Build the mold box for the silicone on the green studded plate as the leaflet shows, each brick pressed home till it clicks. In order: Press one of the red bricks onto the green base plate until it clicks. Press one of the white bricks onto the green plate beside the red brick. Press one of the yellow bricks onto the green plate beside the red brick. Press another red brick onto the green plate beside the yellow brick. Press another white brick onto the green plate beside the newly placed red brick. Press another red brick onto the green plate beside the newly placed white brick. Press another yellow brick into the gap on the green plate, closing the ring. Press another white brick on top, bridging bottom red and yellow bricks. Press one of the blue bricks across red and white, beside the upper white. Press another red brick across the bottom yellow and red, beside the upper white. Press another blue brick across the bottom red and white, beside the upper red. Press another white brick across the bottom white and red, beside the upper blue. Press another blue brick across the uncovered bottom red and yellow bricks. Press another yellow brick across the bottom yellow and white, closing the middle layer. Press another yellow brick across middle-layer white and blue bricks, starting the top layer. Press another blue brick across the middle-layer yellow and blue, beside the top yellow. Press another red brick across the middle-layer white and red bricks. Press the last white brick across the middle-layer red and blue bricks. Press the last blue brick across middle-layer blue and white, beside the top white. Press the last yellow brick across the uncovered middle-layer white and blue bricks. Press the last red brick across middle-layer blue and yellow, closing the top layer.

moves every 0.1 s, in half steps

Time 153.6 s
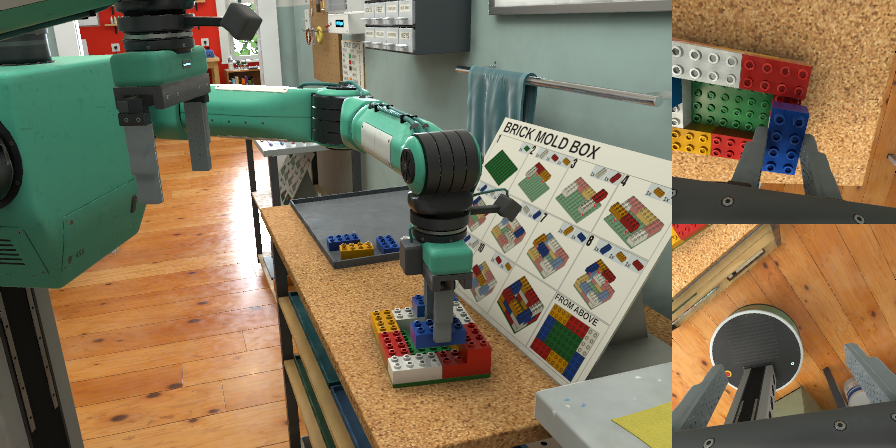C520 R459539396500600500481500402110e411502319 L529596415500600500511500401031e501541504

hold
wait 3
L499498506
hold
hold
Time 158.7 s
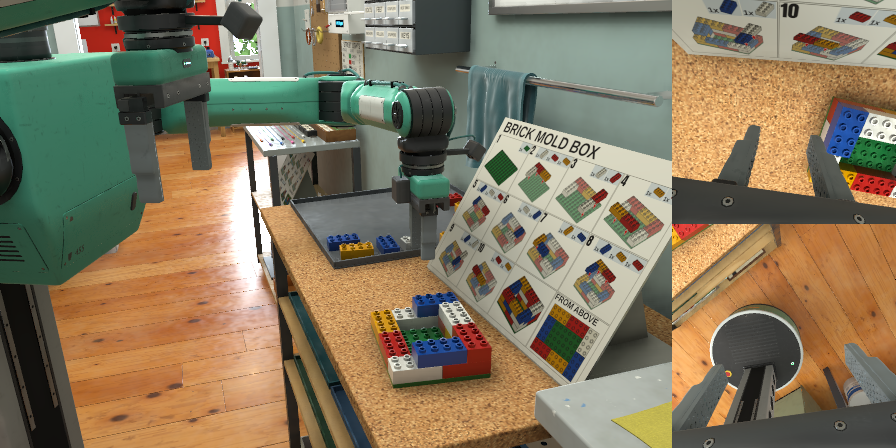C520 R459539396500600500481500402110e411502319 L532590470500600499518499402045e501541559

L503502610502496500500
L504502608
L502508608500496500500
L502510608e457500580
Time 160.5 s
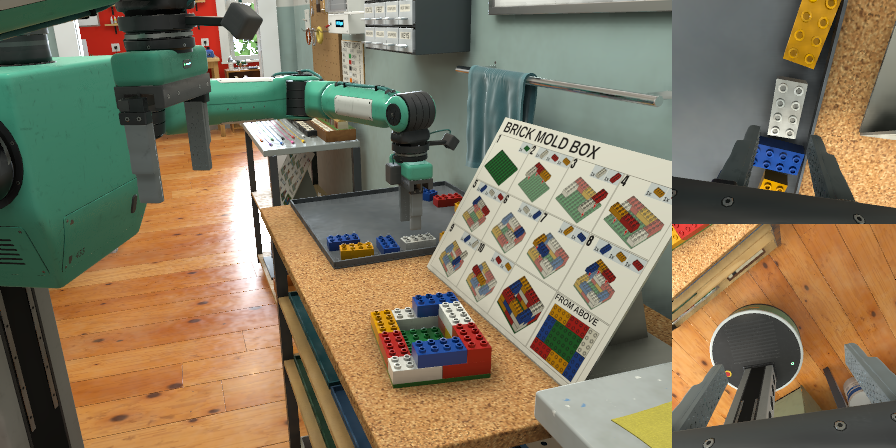C520 R459539396500600500481500402110e411503319 L534598524500600500525500403045e478544599

hold
L499498498
hold
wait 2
L500512502
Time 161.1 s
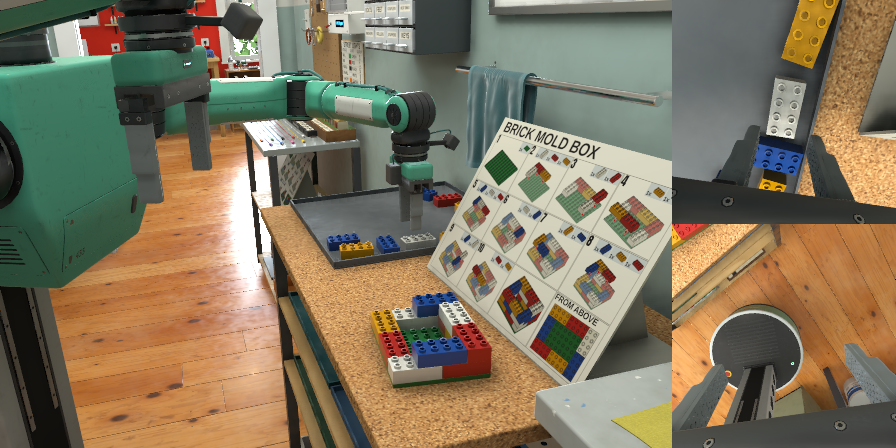C520 R459539396500600500481500402110e411502319 L534598524500600500525500403045e478544599

L501528504e503502497
L499534504e503508495
L500530502e500510498
L498524500
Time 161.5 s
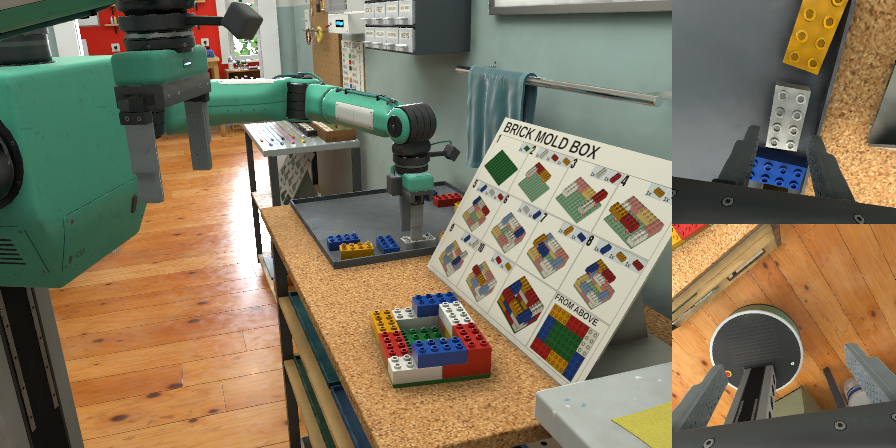C520 R459539396500600500481500402110e411502319 L534604525500600500525500403045e478546599

L498518500
hold
hold
hold
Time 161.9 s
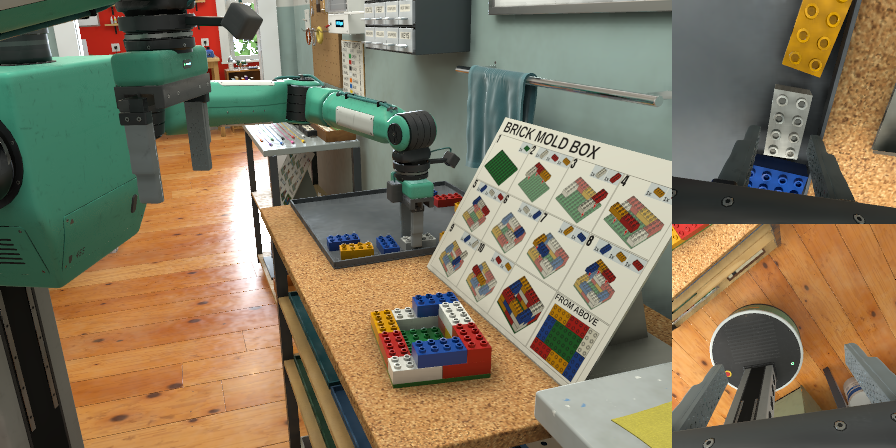C520 R459539396500600500481500402110e411502319 L534607524500600500525500403045e478546599

L498498501500500500460
L498498501500500500460
L498498500500500500464
hold
L498488500
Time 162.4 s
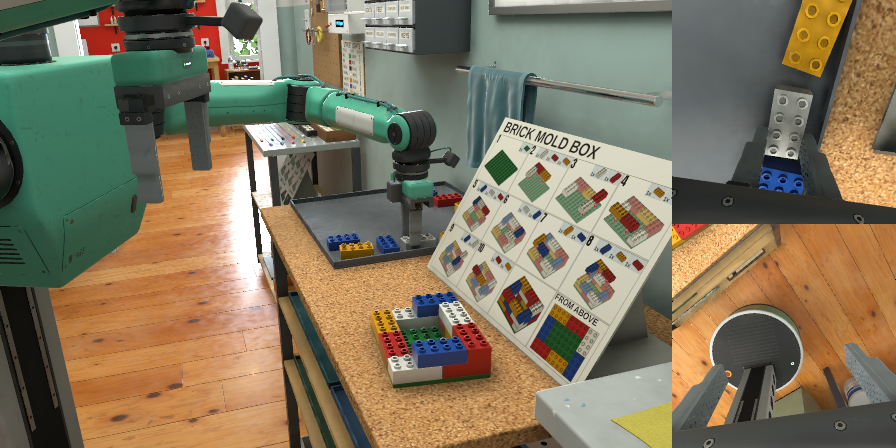C520 R459539396500600500481500402110e411502319 L534607524500600500525500403031e478546599

L498470500
L499452498
L496444491500502500500
L493448478500508500500
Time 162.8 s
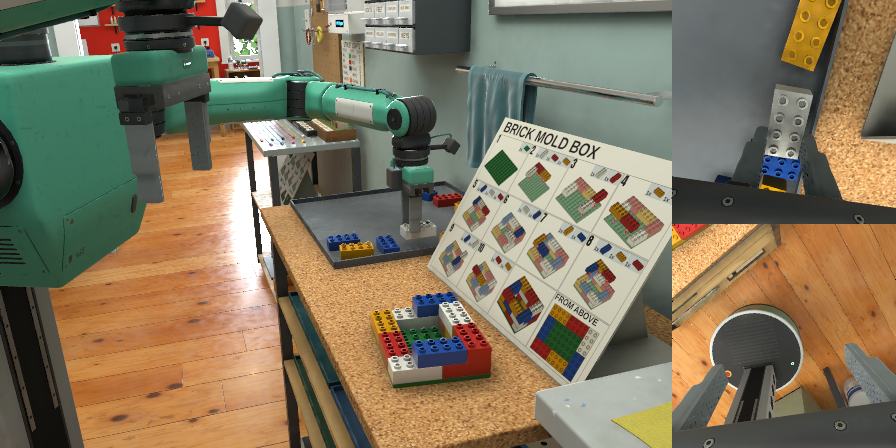C520 R459539396500600500481500402110e411502319 L534599524500600500524500403031e479544599

L489458460500518500500
L481470444500528500500
L475478428500536500500e536492455
L467486418500538500500e540490448
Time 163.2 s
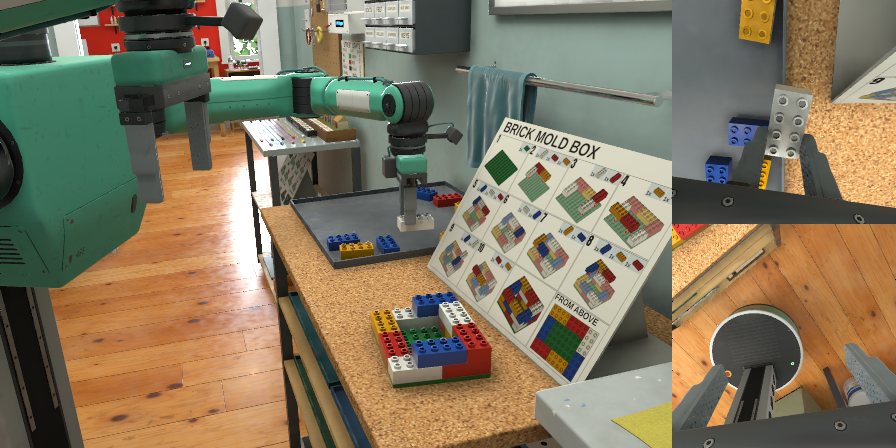C520 R459539396500600500481500402110e411502319 L531592513500600500506500400031e484542593

L461490410500540500500
L457494409500540500500
L455492408500540500500
L454494410498538500500
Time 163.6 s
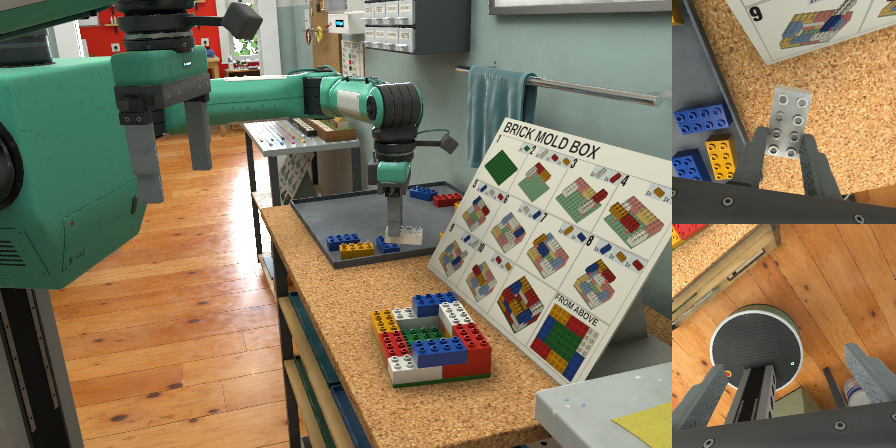C520 R459539396500600500481500402110e411503319 L523591493500600501477501403031e492541581

L454492410498538500500
L457492409500540502500e533496424
Re502498500 L457492407500540502500e533494418
L462494406498540500500e530494411
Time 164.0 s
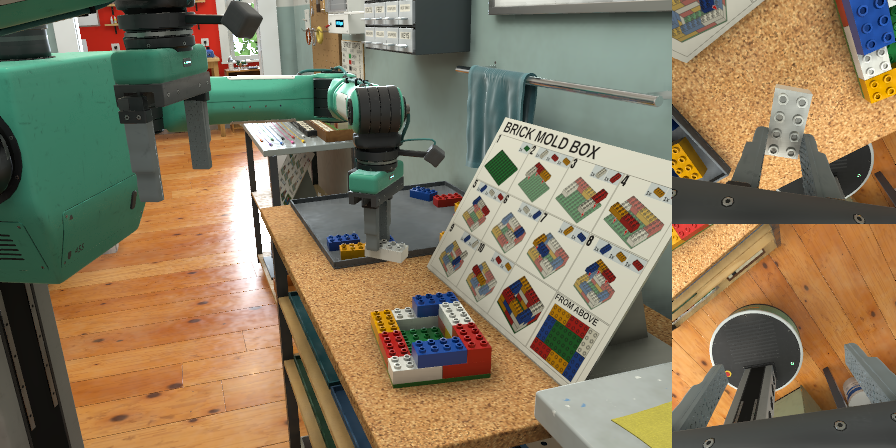C520 R459539396500600500481500402110e411501319 L514589474500600500450500413031e499541565

L468498405498540500500
L477492403498540500500
L481496401500538500500
L492498401500538500500
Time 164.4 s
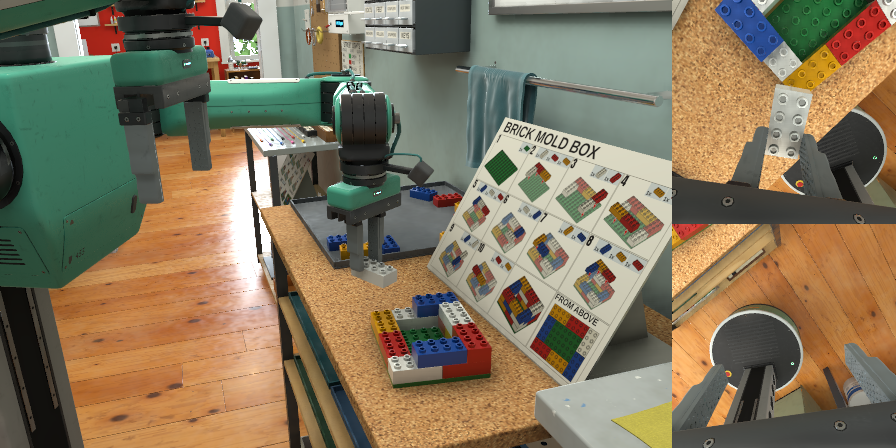C520 R459539396500600500481500402110e411502319 L509589453500600500427500431031e504541545

L504498402498540500500
L513498408498540500500e502496408
L518500418499538498500e498492415
L521502431499538498500e496496427
